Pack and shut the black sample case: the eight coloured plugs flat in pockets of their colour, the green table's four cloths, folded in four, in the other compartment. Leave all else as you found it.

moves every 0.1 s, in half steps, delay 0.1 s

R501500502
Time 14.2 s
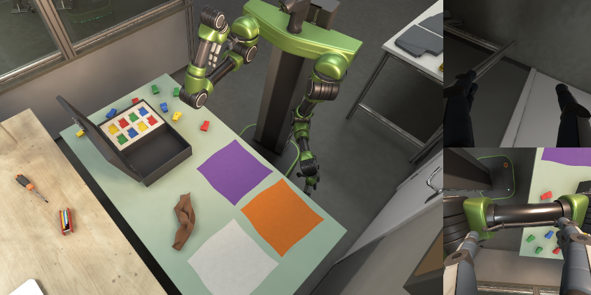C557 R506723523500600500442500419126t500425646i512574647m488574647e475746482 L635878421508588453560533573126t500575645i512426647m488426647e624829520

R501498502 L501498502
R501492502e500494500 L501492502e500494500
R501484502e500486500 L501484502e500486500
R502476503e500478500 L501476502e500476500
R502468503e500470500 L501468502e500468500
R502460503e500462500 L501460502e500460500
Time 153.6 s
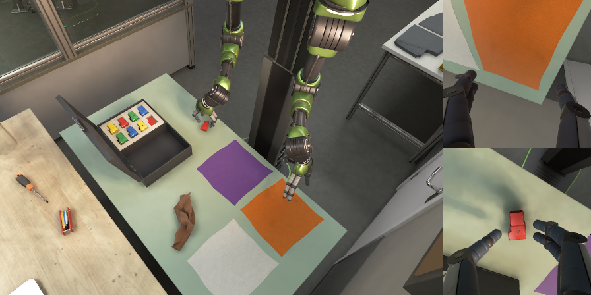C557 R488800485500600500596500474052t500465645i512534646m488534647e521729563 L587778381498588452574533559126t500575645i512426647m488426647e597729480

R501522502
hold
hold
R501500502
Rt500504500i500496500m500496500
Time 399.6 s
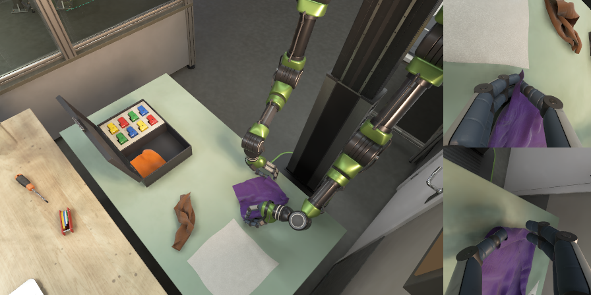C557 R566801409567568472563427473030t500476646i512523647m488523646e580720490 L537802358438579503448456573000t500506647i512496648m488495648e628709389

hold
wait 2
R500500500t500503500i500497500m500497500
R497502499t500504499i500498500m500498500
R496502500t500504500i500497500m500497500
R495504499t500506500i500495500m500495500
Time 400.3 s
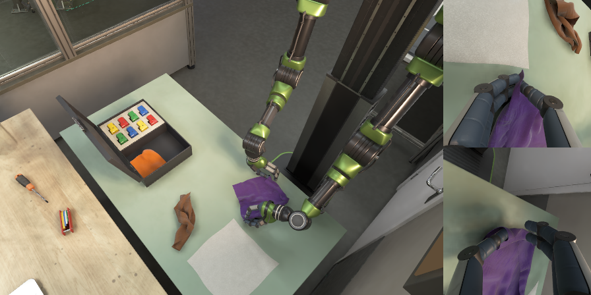C557 R567802408567568472563427474025t500479645i512521647m488521646e580720490 L537801358438579503448456573000t500506647i512496648m488495648e628709389

Ri500495500
R496504498t500506500i500495500m500495500
R497502499t500506500i500495500m500495500
R497502499t500506500i500495500m500495500
R498500501t500506500i500495500m500495500
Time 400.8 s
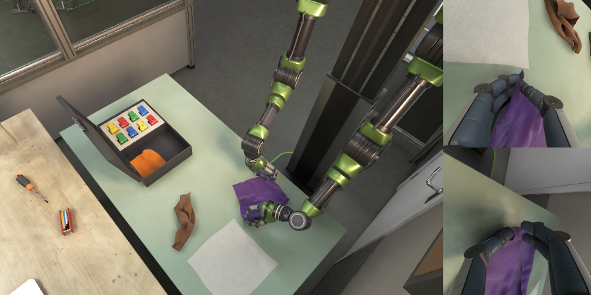C557 R566802408567568472563427474010t500487646i512514647m488514647e579720489 L537802358438579503448456573000t500506647i512496648m488495648e628709389

Rt500506500i500495500m500495500
Rt500506500i500495500m500495500
Rt500506500i500495500m500495500
Rt500505500i500495500m500495500
Ri500494500m500494500
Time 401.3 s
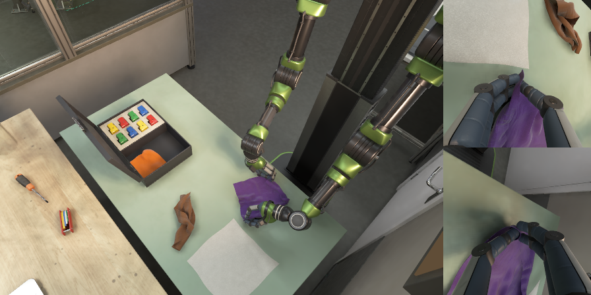C557 R565803408567568472563427474000t500495646i512508647m488508647e579720489 L537802358438579503448456573000t500506647i512496648m488495648e628709389

Rt500504499i500493499m500493499
Ri500495499m500495499
Rt500508496i500494497m500495497
Rt500510495i500492496m500493496
Rm500493497
hold
Ri500493497
hold
R501498502498496501500
R499494503494492506500
R499488505489484513500
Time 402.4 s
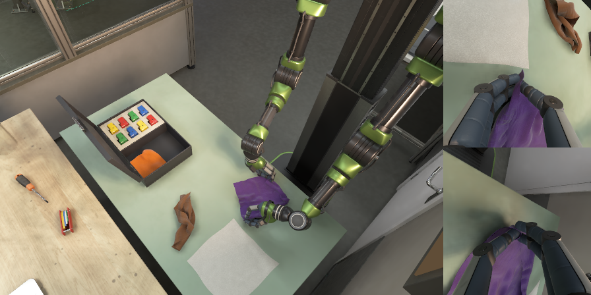C557 R565803408567568472563427474000t500495647i512506648m488506648e579720489 L537801358438579503448456573000t500506647i512496648m488495648e628709389

R498484508485476521500
R499480510482470525500
R499480510479468527500
R499480510479468527500
R502480511479466527500
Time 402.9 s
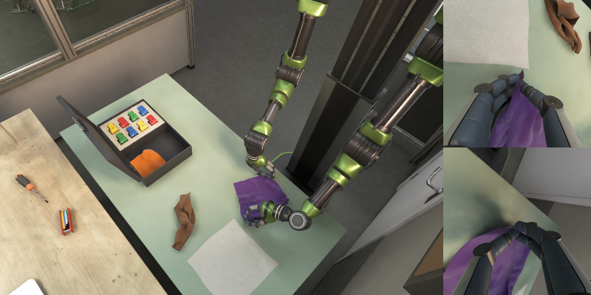C557 R565800409562574475575434492000t500495647i512506648m488506648e582721494 L537801358438579503448456573000t500506647i512496648m488495648e628709389

R503482510482464527500
R507482512484464528500
R508484514487464529500
R511482514487464529500
R512484516487462529500
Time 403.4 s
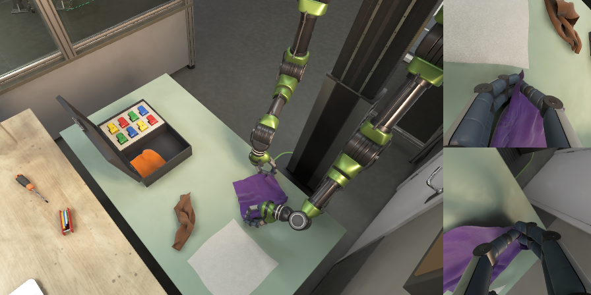C557 R565796411552583480585451519000t500496646i512505648m488506648e586721502 L537801358438579503448456573000t500506647i512496648m488495648e628709389

R514486515487462529500
R513488518489462528500
R512488516489462528500
R512490516490462527500
R511492514493460527500
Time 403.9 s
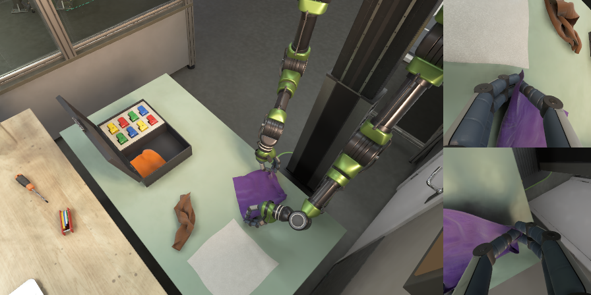C557 R567794414539591485584471545000t500496646i512505647m488507648e589721510 L537801358438579503448456573000t500506647i512496648m488495648e628709389

R511492514495460526500
R511492514497458525500
R511494514498458524500
R512494512498458524500
R511494514500458523500
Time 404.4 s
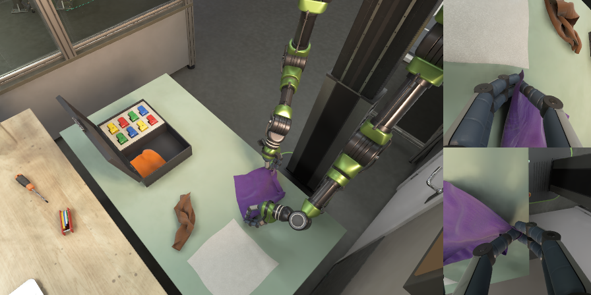C557 R569793417525596491572488569000t500496646i512505647m488507648e590720515 L537801358438579503448456573000t500506647i512496648m488495648e628709389

R511494514500458523500
R510496513499462522500
R509498511499468517500
R508500509498478513500
hold
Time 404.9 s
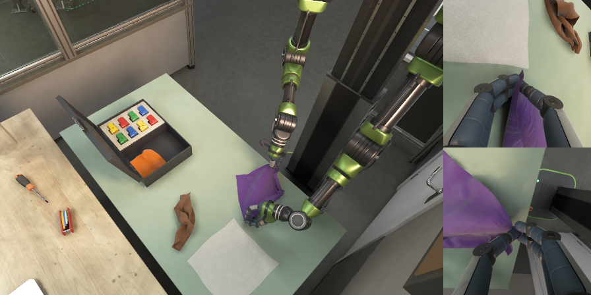C557 R570792419511599496551497586000t500496646i512505647m488507648e590719520 L537801358438579503448456573000t500506647i512496648m488495648e628709389

R504498502499494503500
R501498502
hold
hold
hold
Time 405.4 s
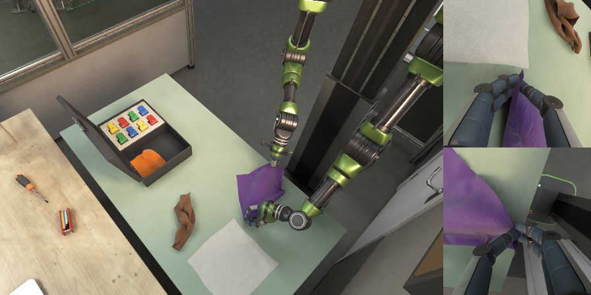C557 R571792420509600496546499589000t500496646i512505647m488507648e590719521 L537801358438579503448456573000t500506647i512496648m488495648e628709388

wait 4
Lt500493497i500505498m500506497
Lt500500498i500499499m500500498
Lt500507499i500492499m500493498
Lt500509499i500491499m500492499
R501500502501500502500 Lt500508500i500491500m500491500
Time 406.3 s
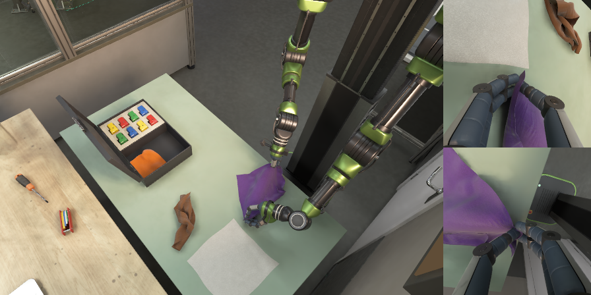C557 R571792420509600496546499589000t500496646i512505647m488507648e590719521 L537801358438579503448456573000t500508645i512494647m488494647e628709389

Lt500504500i500495500m500495500
Lt500501500i500498500m500498500
Lt500501500i500499500m500499500
Lt500505500i500495500m500495500
hold
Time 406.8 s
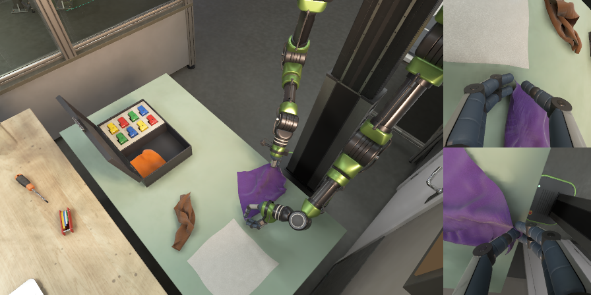C557 R571792420508600497546499589000t500496646i512505647m488507648e590719520 L537801358438579503448456573013t500516645i512485647m488486647e628709388

hold
Lt500501500i500499500m500499500
Lt500504500i500496500m500495500
Li500496500m500496500
hold
hold
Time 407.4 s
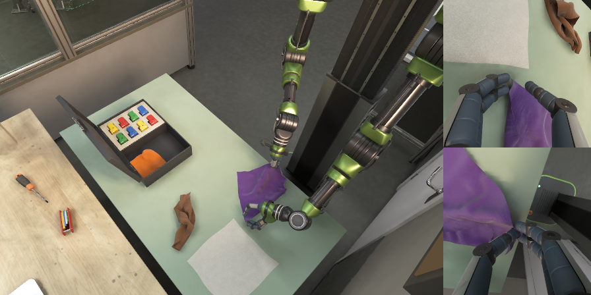C557 R571792420508600497546499589000t500496646i512505647m488507648e590719520 L537801358438579503448456573027t500523645i512479647m488479647e628709389

L502486499
R501498502499502498500 L501468495
R501498502500504496500 L508448490494506501500
R501498502499506494500 L516434488487514501500
R501500502498506492500 L528432492477524500500
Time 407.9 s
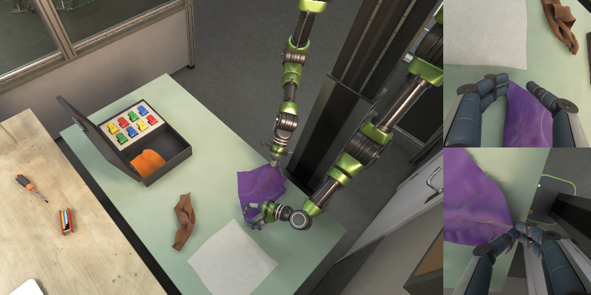C557 R570792420509600497547499588000t500496646i512505647m488507648e590719520 L537798357438579503448456574029t500524645i512477647m488477647e631711391

R501500502498508492500 L536436497472530500500
R501500502498508489500 L542448503468532501500
R501498502499508491500 L544460506468534501500
R501498502499508491500 L544472511467534499500
R501498502499506491500 L542480515466534497500
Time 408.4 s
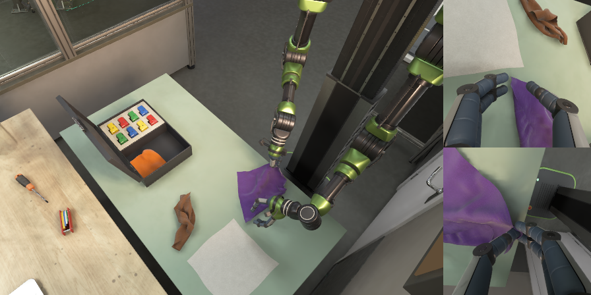C557 R571792420515599495551497586000t500496646i512505647m488507648e590719520 L544786356438579500464472589029t500524645i512477647m488477647e640716398

R501500502498506492500 L541486517466534497500
R501500502498506492500 L540488520466534497500
R499500503498508492500 L542488524466534497500
R499500503499508491500 L545490529466534497500
R501500502499508491500 L546490530466534497500
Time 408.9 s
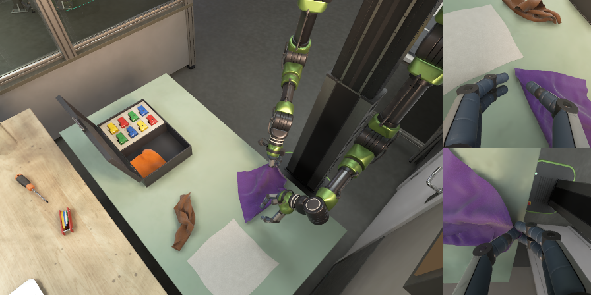C557 R571792420521598493556494583000t500496646i512505647m488507648e591719520 L553783359439579496489497599029t500524645i512477647m488477647e648719406

R500498500499506491500 L547492532466532497500
R500498500498506492500 L547492535467532496500
R500498500498506492500 L547494535467532496500
R501500502498508492500 L545494536466534497500
R499500503499508491500 L544496539466534497500
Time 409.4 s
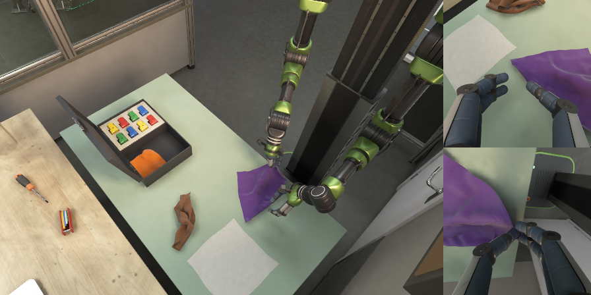C557 R571792420526596491559492581000t500496646i512505647m488507648e592719520 L562781365439579491510519598029t500524645i512477647m488477647e654720413

R499500503499508491500 L542496542466534497500
R499500503499506491500 L540496543466534497500
R501500502498506492500 L538498543466532497500
R501498502498508492500 L537498546465532496500
R501498502499508491500 L534502549465532496500
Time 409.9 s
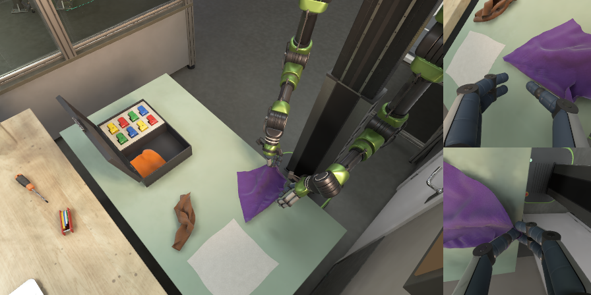C557 R570792420531594489562489578000t500496646i512505648m488507648e592719519 L570781373437577487533541585029t500524645i512477647m488477647e663721422

R501498502499508491500 L533506555465532496500
R501500502499508491500 L533512559465532496500
R501500502499508491500 L532516560465532496500
R501500502499508491500 L531518559465532496500
R500500500498508492500 L527522556463530497500
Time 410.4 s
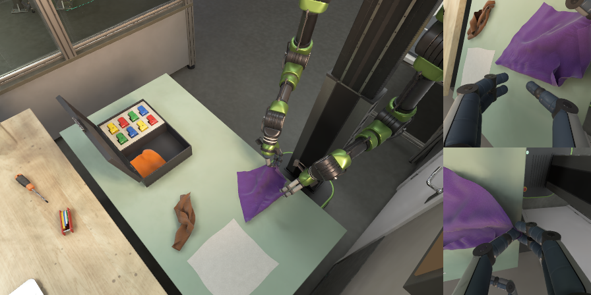C557 R571792420537592486566485574000t500496646i512505648m488506648e593719519 L577783385436575482553560561029t500524645i512477647m488477647e677719430

R501500502498508492500 L522528552463530497500
R499500503498508489500 L516536549463530497500
R499500503499506491500 L507540543466528495500
R498500501499506491500 L500542535474522495500
R500500500 L497534523481514495500
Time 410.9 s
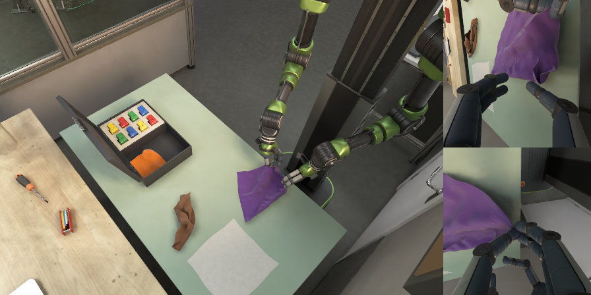C557 R570792420542589483569482570000t500496646i512505648m488506648e594719518 L581789393434572477563569535029t500524645i512477647m488477647e685718430

L498520513
hold
R501498502
hold
hold
hold
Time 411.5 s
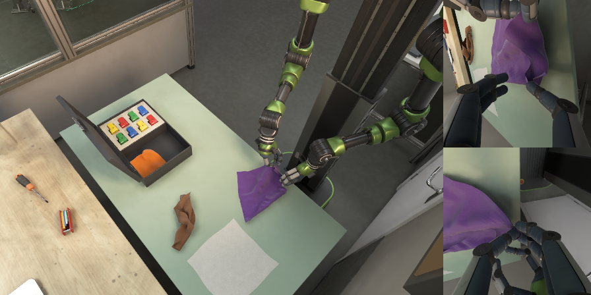C557 R570792420543588482569480569000t500496646i512505648m488506648e594719518 L580793396434571475566571525029t500524645i512477647m488477647e685718427

hold
L500500500
L500502500
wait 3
R502490499 L507494496502498503500
R501478497498500501500 L512490493506496506500
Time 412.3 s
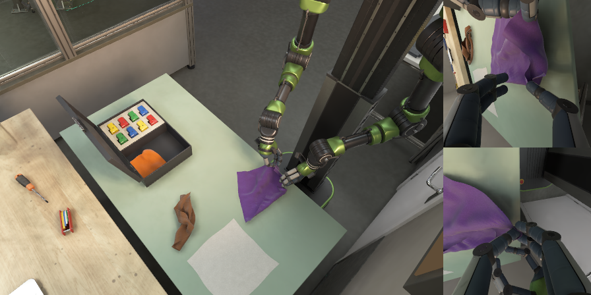C557 R570792420543588482569480569000t500496646i512505648m488506648e594719518 L580793396434571475566571525029t500524645i512477647m488477647e685718427

R500462496 L521486488511494507500
R499448494498500504500 L526484484515490510500
R497440490498498504500 L530480480516488511500
R497438488498498504500 L530480480517488513500
R496438486498498504500 L530480480520488514500
